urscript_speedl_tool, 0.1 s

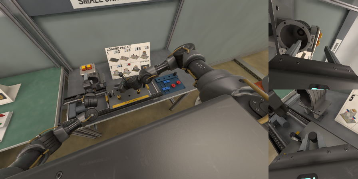R -145 597 408, -73 63 28, 36 0 93, 25. L -348 529 439, -33 -1 95, 0 -100 -1, 81. Base. Camera 740, 0 84 54, 100 0 0

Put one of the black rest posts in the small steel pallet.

speedl(in_tool([-0.027, -0.007, 0.021, 0.00, 0.00, 0.00]), a=5) # right
rq_move(254) # right
speedl(in_tool([0.000, 0.000, 0.000, 0.00, 0.00, 0.00]), a=5) # left
rq_move(67) # left
set_base([0.000, 0.000, 0.00])
